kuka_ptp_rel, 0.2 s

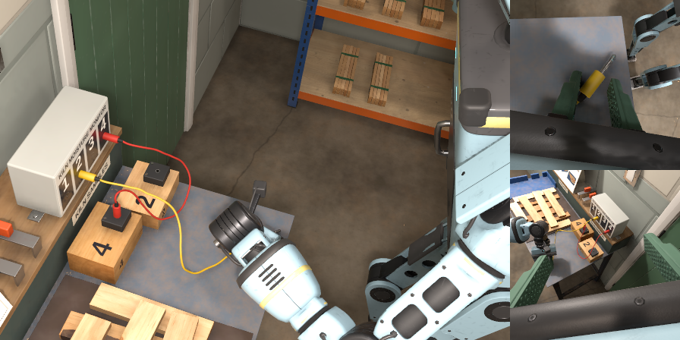R joints 106 48 -31 123 -86 87 8, 393 -160 565, 60 63 -50, 80 -49 34, 110. L joints 43 29 -38 97 74 -91 -72, 398 115 16, -23 -55 -81, -92 38 0, 32. Torso joints 484. Base. Camera 379 927 1132, 5 -66 -75, -98 -19 11

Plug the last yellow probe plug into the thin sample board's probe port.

L: PTP_REL {A1 0.00, A2 -0.01, A3 -0.03, A4 -0.05, A5 0.00, A6 0.02, A7 -0.05}
L: GRIP(0.2)
